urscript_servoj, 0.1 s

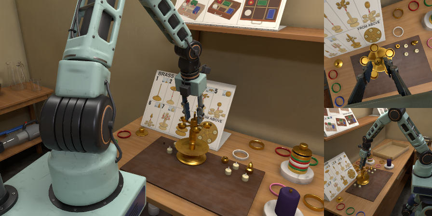R joints -14 31 -31 110 31 29 159, 559 -102 201, 28 -7 -96, -25 -97 0, 41. Torso joints 409. Base. Camera -314 -284 624, 86 31 -41, 35 -94 2
servoj([-0.2504, 0.5438, -0.5368, 1.9226, 0.5411, 0.5009, 2.7710])
rq_move(179)
set_torso([0.409])
set_base([0.000, 0.000, 0.0000])

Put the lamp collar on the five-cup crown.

servoj([-0.2955, 0.4637, -0.5934, 1.9507, 0.4861, 0.5512, 2.7900])
